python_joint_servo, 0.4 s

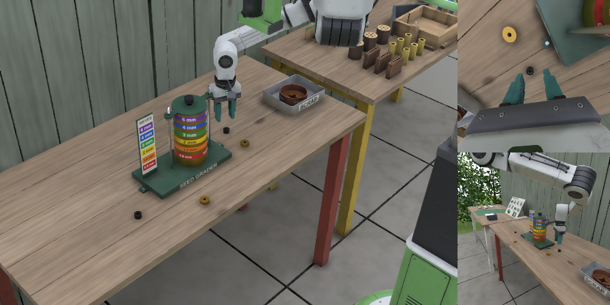R joints 51 76 -119 91 -106 62 -112, 749 -26 82, 0 0 -100, 35 94 0, 40. Torso joints 575. Base. Camera -408 1129 1201, 55 -56 -62, -71 -71 1
arm.servo_j([0.898, 1.326, -2.077, 1.591, -1.853, 1.087, -1.955])
arm.gripper.move(0.040)
torso.move(0.575)
base.move(0.000, 0.000, 0.000)

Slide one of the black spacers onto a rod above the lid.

arm.servo_j([0.891, 1.267, -2.116, 1.473, -1.865, 1.023, -2.052])
